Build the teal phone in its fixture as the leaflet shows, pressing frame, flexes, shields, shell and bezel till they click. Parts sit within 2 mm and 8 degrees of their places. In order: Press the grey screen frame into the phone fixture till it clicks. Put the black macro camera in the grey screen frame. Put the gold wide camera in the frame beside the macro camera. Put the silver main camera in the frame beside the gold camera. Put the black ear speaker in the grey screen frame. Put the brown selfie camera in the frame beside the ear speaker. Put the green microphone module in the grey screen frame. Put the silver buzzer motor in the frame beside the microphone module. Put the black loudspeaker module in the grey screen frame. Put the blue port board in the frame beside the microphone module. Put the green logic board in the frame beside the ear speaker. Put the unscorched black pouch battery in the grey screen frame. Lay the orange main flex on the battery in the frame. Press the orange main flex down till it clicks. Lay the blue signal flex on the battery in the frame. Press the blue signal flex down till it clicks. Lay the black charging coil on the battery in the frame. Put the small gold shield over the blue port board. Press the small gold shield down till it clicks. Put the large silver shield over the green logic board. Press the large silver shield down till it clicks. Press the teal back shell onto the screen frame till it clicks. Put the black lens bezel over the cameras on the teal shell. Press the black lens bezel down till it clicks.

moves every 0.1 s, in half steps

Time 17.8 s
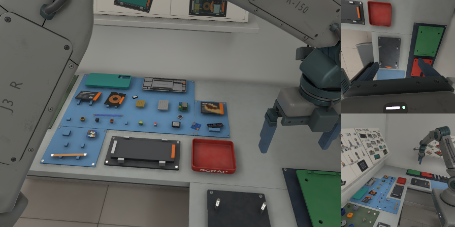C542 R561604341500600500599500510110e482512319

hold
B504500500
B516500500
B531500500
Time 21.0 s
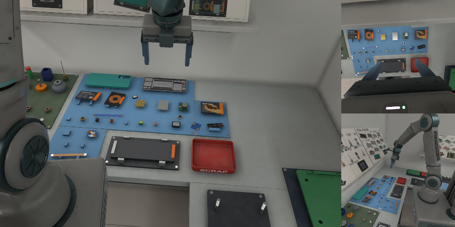C542 R498604413501598518600499496094e448497351

R448498526509504502500
R463500518506504501497
R478500511504502501500
R489500505
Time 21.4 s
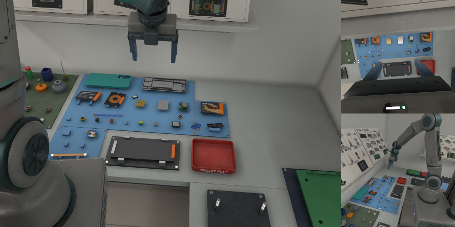C542 R491604417502598522600500494091e445495348

hold
hold
hold
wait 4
R500498500e495508495
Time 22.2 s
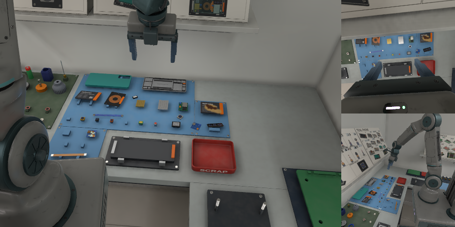C542 R491604417501597522600500494091e445495348

Re493514489
Re495518485
Re495520485
Re496524482
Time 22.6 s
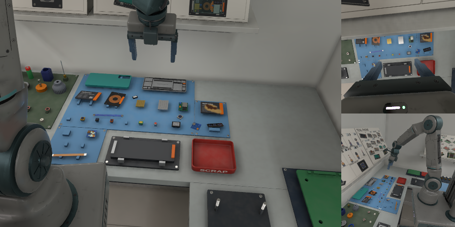C542 R491604417501597522600500494091e444499345

Re496526480
Re495530479
Re495534479
Re497536478
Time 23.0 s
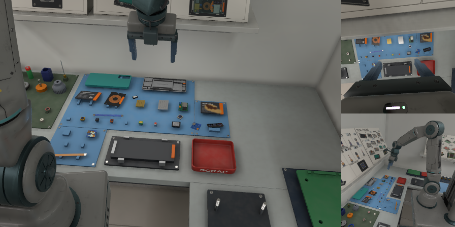C542 R491604417501597522600500494091e443506341

Re497536478
Re496538480
Re496540480
Re498540480
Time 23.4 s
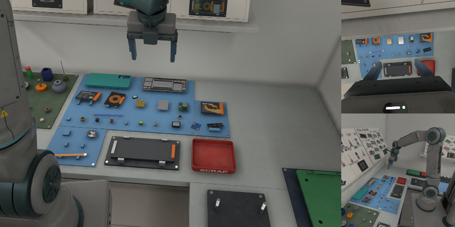C542 R491604417501597522600500494091e443514337

Re498540482
Re497540484
Re497540486
Re499540488
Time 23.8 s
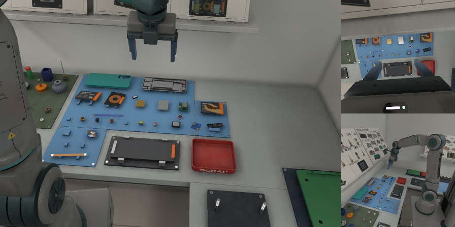C542 R491604417501597522600500494091e442523334

Re499538488
Re498532490
R500500500e498528492
Re499524494
